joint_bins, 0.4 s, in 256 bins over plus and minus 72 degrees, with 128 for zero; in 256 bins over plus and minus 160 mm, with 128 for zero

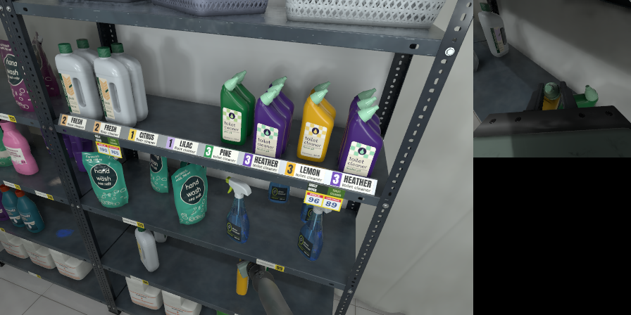R joints 74 101 65 99 -38 3 -87, 644 -88 240, 75 52 -40, 64 -72 27, 29. Torso joints 471. Base. Camera -145 -289 1240, 80 26 -54, 33 -94 3

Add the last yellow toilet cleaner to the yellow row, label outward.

135 148 144 107 131 177 97 1 128 128 128 128
